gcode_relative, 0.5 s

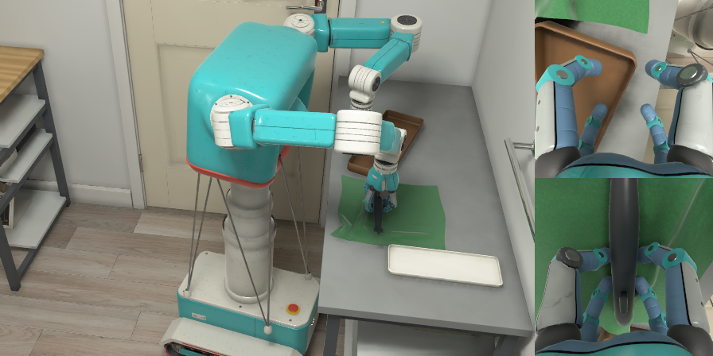R 400 -92 24, -1 0 -100, -83 55 1, 34, tips 0 -24 122, 24 0 123, 0 24 122, -24 0 123. L 295 86 81, -1 0 -100, -56 -83 0, 62, tips 0 37 123, 38 0 123, 0 -38 123, -38 0 123. Base. Camera 514 -1454 1114, -24 76 -60, 95 32 2

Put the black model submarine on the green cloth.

T1 G91 G1 X-7.0 Y-1.9 Z-0.7 A0.0 B0.0 C0.0 S19.3
T1 M100 (index) 0.0 0.0 1.0
T2 G91 G1 X0.0 Y0.0 Z0.0 A0.0 B0.0 C0.0 S61.5
